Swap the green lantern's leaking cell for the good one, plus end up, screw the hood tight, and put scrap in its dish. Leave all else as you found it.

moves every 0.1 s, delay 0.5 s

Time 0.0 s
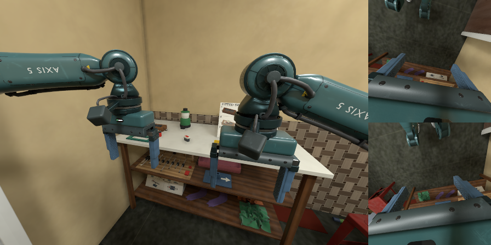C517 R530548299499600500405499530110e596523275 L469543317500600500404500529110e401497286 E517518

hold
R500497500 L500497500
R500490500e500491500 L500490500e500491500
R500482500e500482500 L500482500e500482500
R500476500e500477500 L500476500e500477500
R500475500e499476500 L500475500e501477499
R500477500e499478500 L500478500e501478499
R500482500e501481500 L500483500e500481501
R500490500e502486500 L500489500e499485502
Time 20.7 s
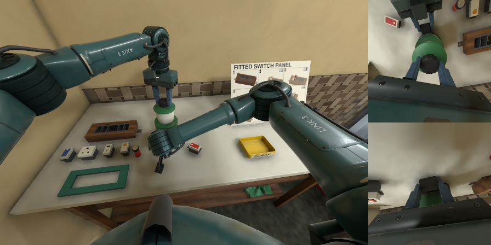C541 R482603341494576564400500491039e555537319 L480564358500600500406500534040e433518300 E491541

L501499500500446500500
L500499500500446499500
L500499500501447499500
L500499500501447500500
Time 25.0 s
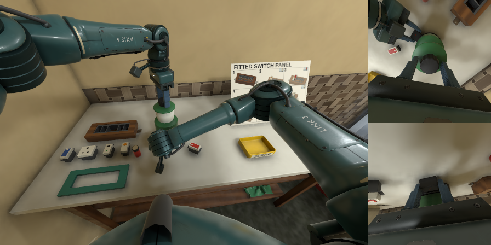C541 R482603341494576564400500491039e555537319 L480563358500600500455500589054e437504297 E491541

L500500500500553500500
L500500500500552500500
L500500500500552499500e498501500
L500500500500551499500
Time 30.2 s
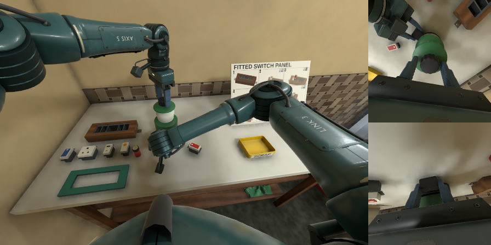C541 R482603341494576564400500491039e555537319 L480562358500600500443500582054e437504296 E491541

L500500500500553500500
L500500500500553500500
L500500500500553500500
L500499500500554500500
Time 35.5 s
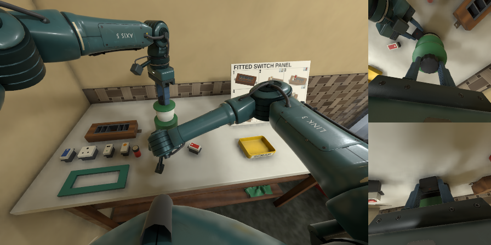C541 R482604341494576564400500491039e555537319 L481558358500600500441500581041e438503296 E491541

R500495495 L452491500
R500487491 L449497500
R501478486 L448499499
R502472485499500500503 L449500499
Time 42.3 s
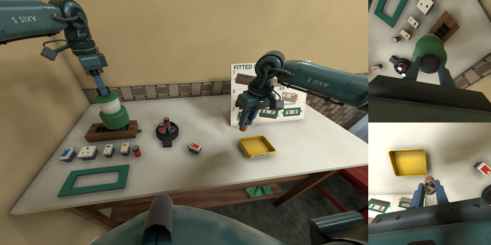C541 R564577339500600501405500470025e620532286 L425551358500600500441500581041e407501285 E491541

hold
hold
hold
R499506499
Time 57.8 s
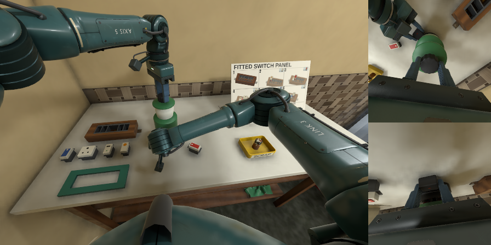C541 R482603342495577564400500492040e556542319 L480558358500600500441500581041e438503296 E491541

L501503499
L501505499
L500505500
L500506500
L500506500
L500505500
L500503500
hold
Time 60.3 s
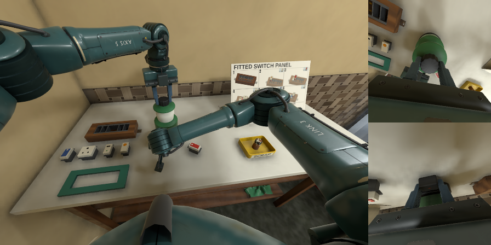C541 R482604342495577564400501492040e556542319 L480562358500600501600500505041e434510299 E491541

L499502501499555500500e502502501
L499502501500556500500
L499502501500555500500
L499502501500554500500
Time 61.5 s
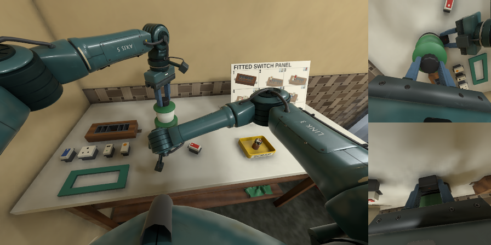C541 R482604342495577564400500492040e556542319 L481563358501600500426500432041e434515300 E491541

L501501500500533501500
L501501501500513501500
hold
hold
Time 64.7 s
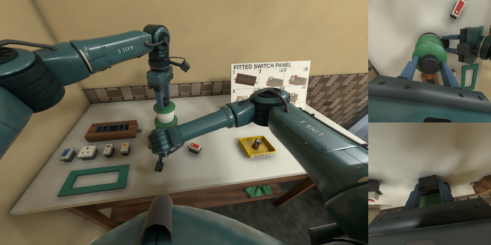C541 R482604342495577564400500492040e556542319 L481563358500600500491500400054e434516300 E491541

L500500500500447500500
L500500500500446500500
L500500500501446500500
L500500500500446500500
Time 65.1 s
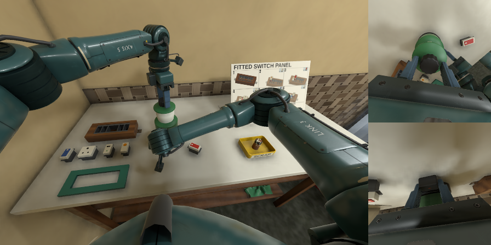C541 R482604342495577564400500492040e556542319 L481563358500600500572500431054e434514300 E491541

L499499500500446500500
L500499500500460500500
L500500499500482500500
hold
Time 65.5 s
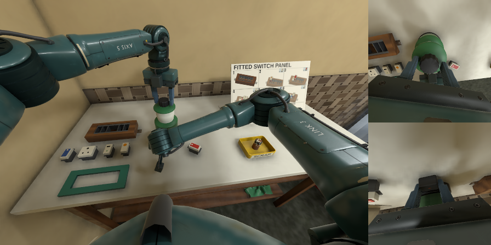C541 R482604342495577564400500492040e556542319 L481563358500600501600500494054e434512299 E491541

L500500500500500500479
hold
hold
hold
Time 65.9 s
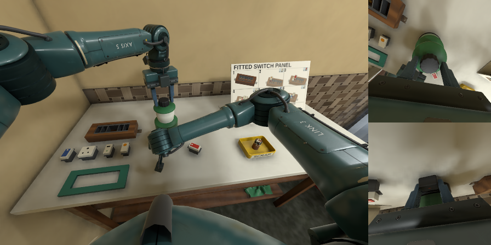C541 R482604342495577564400500492040e556542319 L481563358500600501588499548054e434511299 E491541

hold
L500500500500514500500
L500500500500536500490
L500500500500551500500
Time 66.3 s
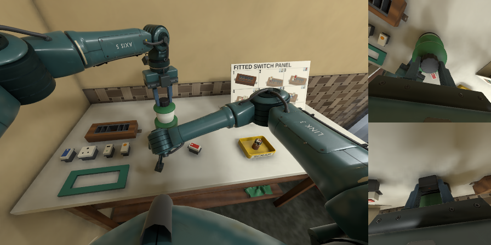C541 R482604342495577564400500492040e556542319 L480563358500600501588499548041e434511299 E491541

L500500500500554500500
L501500500500555500500
L501500500500555500500
L501500500500556500500
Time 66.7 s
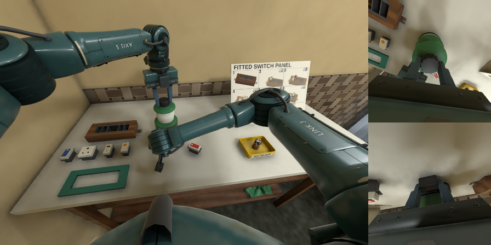C541 R482604342495577564400500492040e556542319 L480563358500600501597499525040e434511299 E491541

L501500500500555500500
L501500500500555500500
L501500500500555500500
L500500500500555500500e501499500
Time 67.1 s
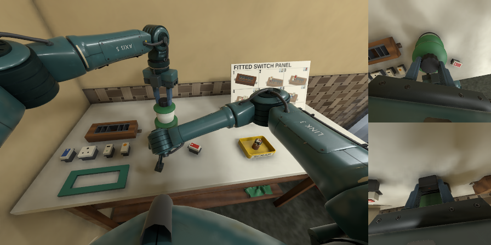C541 R482604342495577564400500492040e556542319 L480563358500600500585500447040e433514300 E491541

L500500500500555500500
L501500500500554500500
L501500499500555500500
L501500499500555500500
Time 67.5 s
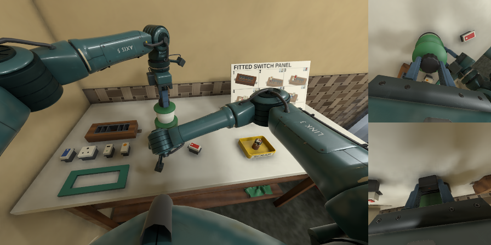C541 R482604342495577564400500492040e556542319 L480563358500600500519500402040e433516300 E491541

L500500499499555500500
L500500500499555500500
L500500499500556500500
L500500499500555500500
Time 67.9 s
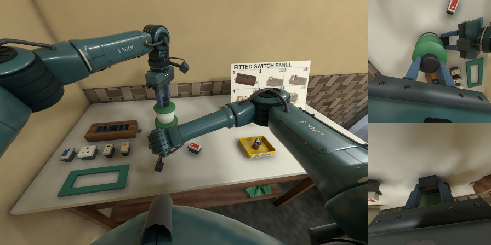C541 R482603342495577564400500492040e556542319 L480563358500600500433500426040e434516300 E491541

L500500499500554500500
L500500500500541500500
L500500499500519500500
hold
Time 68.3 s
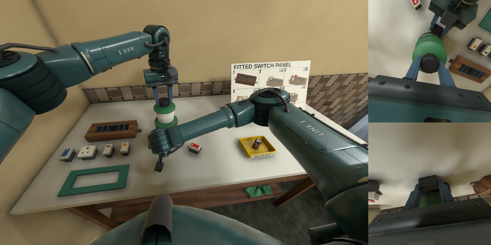C541 R482603342495577564400500492040e556542319 L480564358500600500400500498040e433517301 E491541

hold
L500500500500500500514
hold
hold
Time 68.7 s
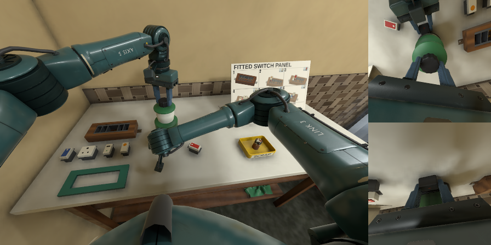C541 R482604342495577564400500492040e556542319 L480564358500600500410500544040e433518301 E491541

hold
L500500500500499500500
L500500500500485500500
L500500500500464500500
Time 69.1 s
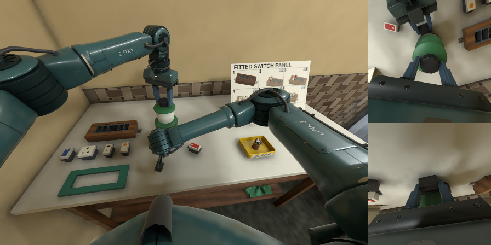C541 R482604342495577564400500492040e556542319 L481564358500600500410500545054e433518301 E491541

L500500500500450500500
L500500500500446500500
L500500500500446500500
L500500500500445500500
L500500500500444500500e500493498
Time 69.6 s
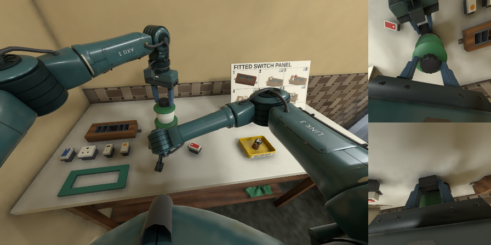C541 R482604342495577564400500492040e556542319 L480564358500600500405500530054e433518301 E491541

L500500500500445500500
L500500500500446500500
L500500500500446500500
L500500500500446500500
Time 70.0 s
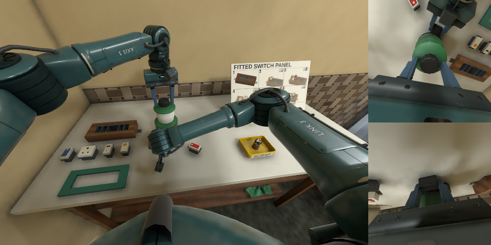C541 R482604342495577564400500492040e556542319 L480564358500600500417500444054e434517301 E491541

L500500500500446500500
L500500500501445500500
L500500500501445500500
L500500500500445500500
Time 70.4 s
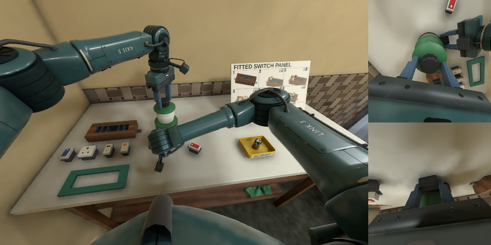C541 R482604342495577564400500492040e556542319 L480564358500600499485499401054e434515300 E491541

L500500500500445500500
L500500500500460500500
L500500500500481500500
hold
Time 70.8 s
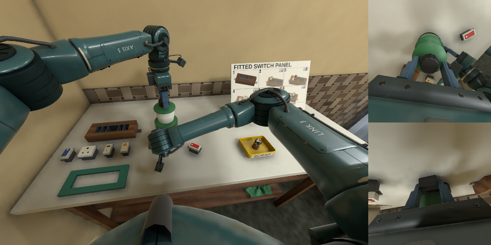C541 R482604342495577564400500492040e556542319 L481564358500600500561500421054e433514300 E491541

L500500500500500500478
hold
hold
hold
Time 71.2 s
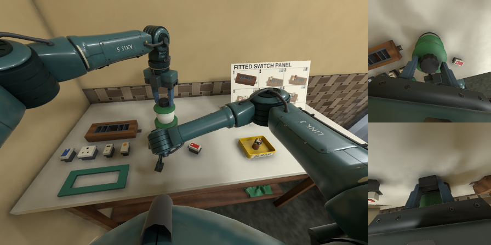C541 R482604342495577564400500492040e556542319 L480564358500600500594500466054e434513299 E491541

hold
L500500500500514500500
L500500500500536500500
L500500499500549500500
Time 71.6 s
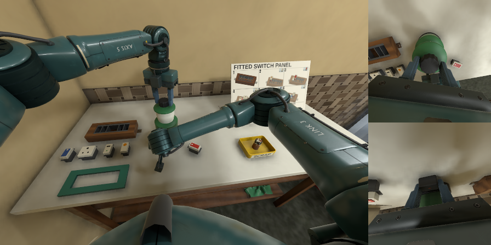C541 R482604342495577564400500492040e556542319 L480564358500600500594500467041e434513299 E491541

L500500499500553500500
L501500500500554500500
L501500500500554500500
L500500500500554500500
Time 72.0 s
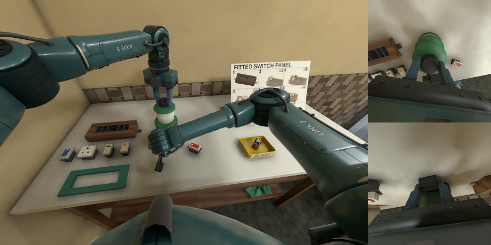C541 R482604342495577564400500492040e556542319 L480564358500600500583500444041e433514300 E491541

L500500499500554500500
L500500500500554500500
L500500500499553500500
L500500500500553500500
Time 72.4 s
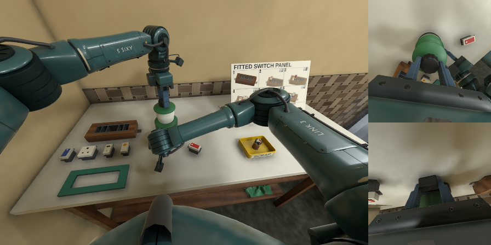C541 R482604342495577564400500492040e556542319 L481564358500600500529500404041e433516300 E491541

L500500499500554500500
L500500500500545500500
L500500500500530500500
L500500500500522500500
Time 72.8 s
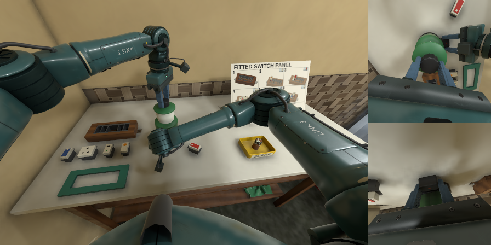C541 R482603342495577564400500492040e556542319 L480564358500600500442500419041e433517300 E491541

L500500500500520501500
L500499500500519501500
L500500500500519500500e500496499
L500500500500520500500
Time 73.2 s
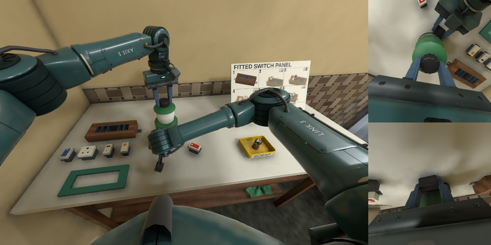C541 R482604342495577564400500492040e556542319 L480564358500600500406500466041e433518301 E491541

L500499500500520501500
R500500500500500500500 L500500500500499500500
hold
hold
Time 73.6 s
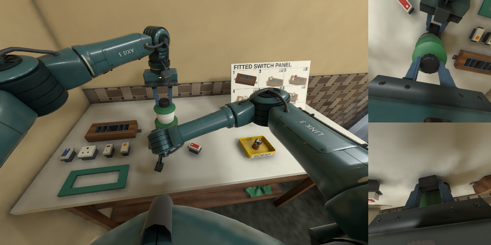C541 R482604342495577564400500492040e556542319 L480564358500600500400500494041e433518301 E491541

hold
hold
L500500500500502499500
L500500500500505499500
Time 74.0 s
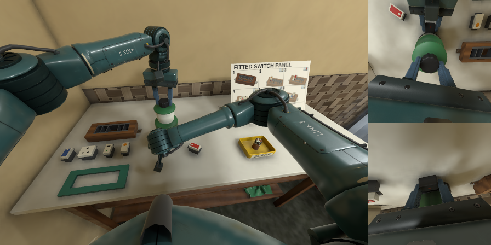C541 R481604342495577564400500493040e556542319 L480564358500600500400500504040e433518301 E491541

L500500500500507500500
L500500500500506500500
L500500500500504500500
hold
hold
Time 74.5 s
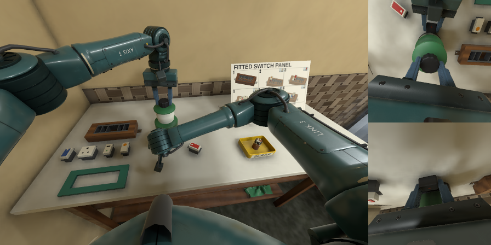C541 R481604342496577564400500493040e556542319 L480564358500600500400500506040e433518301 E491541

hold
hold
L499500500
hold
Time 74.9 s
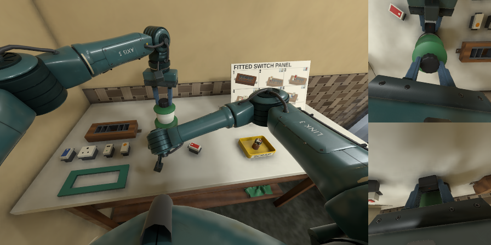C541 R481604342496577564400500493040e556542319 L480564358500600500401500511040e433518301 E491541

hold
L499501501500501500521
hold
L500500500
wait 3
L500496500
L500487500
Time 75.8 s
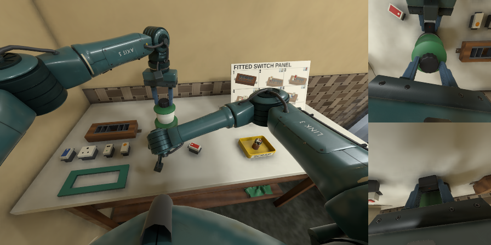C541 R481604342495577564400500493040e556542319 L480564359500600500401500512057e433518301 E491541

L499475500500500500504
L497464498
R500500504 L487465491500500500503
R499500510 L471477481
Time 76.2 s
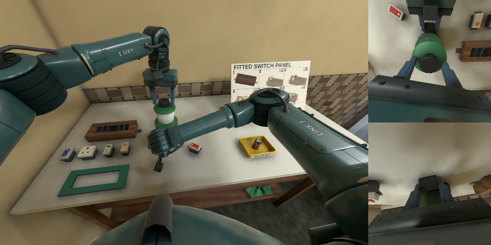C541 R481604342495577564400500493040e556542319 L480564358500600500401500512061e433517301 E491541

R498500518 L458488474500500500504
R497500525 L455492471
R496500531 L454493470499500500503
R495500535 L455494470
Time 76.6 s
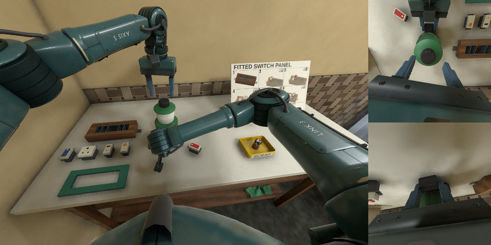C541 R481604342495577564400500492040e556542319 L478550357500600500401500512068e433511299 E491541

R495500537 L456495472499500500503
R495500537 L460495474e463499473
R495500538 L467496478
R496500539 L476497484
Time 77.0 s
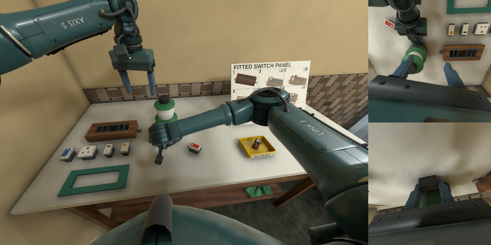C541 R480604352495577564400500492040e556541319 L459546345500600501401500512075e410510291 E491541

R495500537 L486498491
R496501536 L494499497
R496501531 L499500500500500500504
R497501526
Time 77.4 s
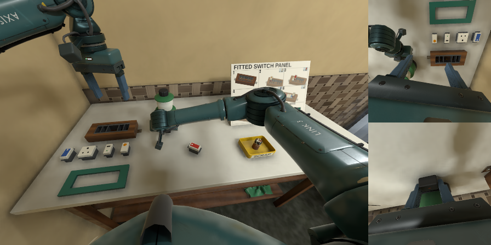C541 R478604368495577564400500492040e552541319 L442544334500600500401500512078e394510281 E491541

R498501519
R498501514
R499501509
hold
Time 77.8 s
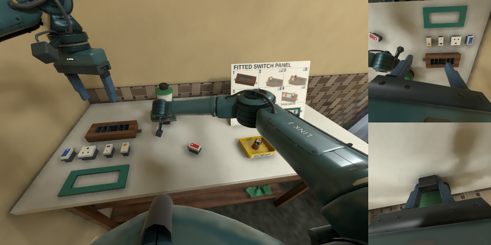C541 R476603383495577564400500492040e545543318 L439543331500600500401500512078e391510278 E491541

hold
R500501500500500500500 L500500500500500500503
hold
L499500500500500500496
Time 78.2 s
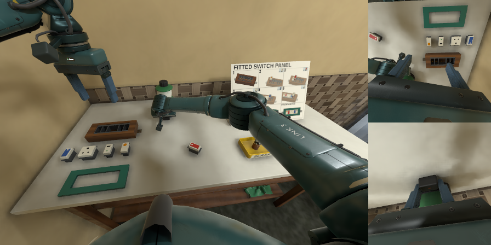C541 R475603389495577564400500493040e541544318 L439543331500600500401500512082e391510278 E491541

hold
R500500500
hold
hold
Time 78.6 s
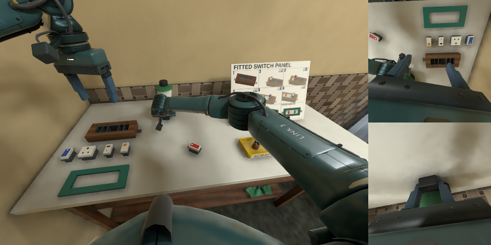C541 R475603389495577564400500493039e541544317 L439543331500600500401500512085e391510278 E491541

hold
R500500500500500500522
hold
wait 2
R500500500500500500505
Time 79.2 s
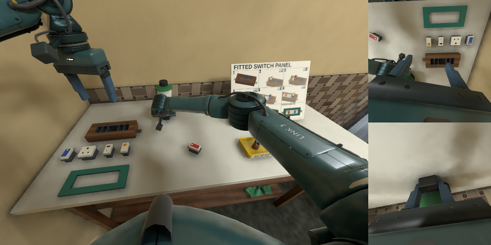C541 R475603389495577564400500493039e542544317 L439543331500600500401500512080e391510278 E491541

R500496497
R501488493
R502478487
R504470480500500500505
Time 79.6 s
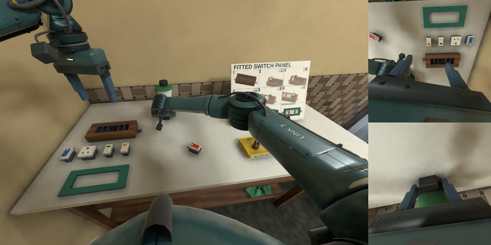C541 R475603389495577564400500493061e542544317 L439543331500600500401500512080e391510278 E491541

R514468474498500499500
R527473470495500499504
R537478468493500499500
R540480467492500499504
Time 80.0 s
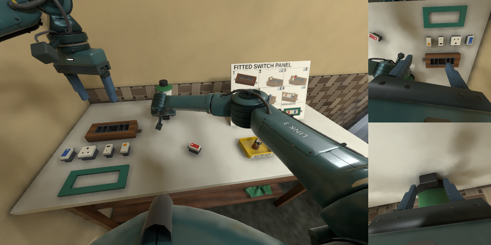C541 R476599386495577564400500492063e545540318 L439543331500600500401500512080e391510278 E491541

R540480467491500499500
R541481468491501499500
R539482470492501499500
R536483472493500499504
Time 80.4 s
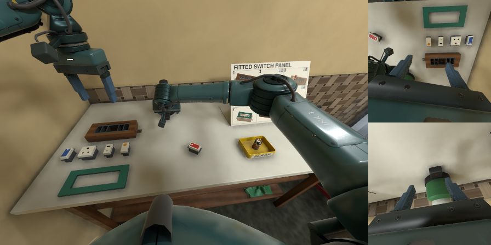C541 R488585372496581558400500492076e560531319 L439543331500600500401500512080e391510278 E491541

R528486477494500499500
R520491484495500500500
R512495490
hold
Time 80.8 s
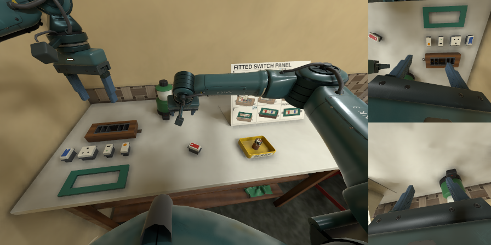C541 R505577358496587549400500493080e578525316 L439543331500600500401500512080e391510278 E491541

hold
hold
hold
hold
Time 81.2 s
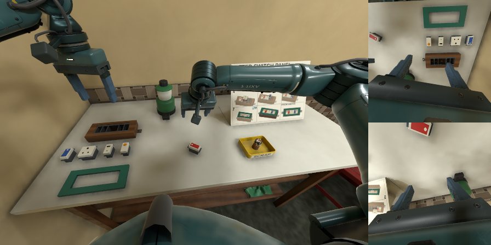C541 R512574352496590544400500492080e588523312 L439543331500600500401500512080e391510278 E491541

hold
hold
hold
hold
